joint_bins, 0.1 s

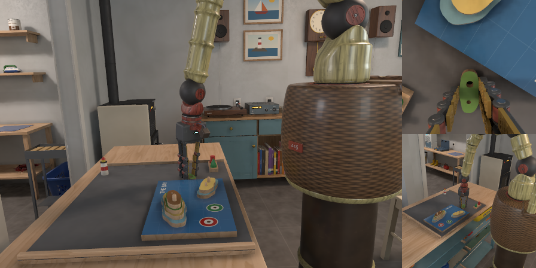R joints 21 28 52 86 -37 10 92, 480 -204 34, 3 -13 -99, 97 24 0, 30. Torso joints 411. Base. Camera 789 678 368, -37 -91 -21, -92 38 -3

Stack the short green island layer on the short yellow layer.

128 127 127 129 129 128 127 35 128 128 128 128
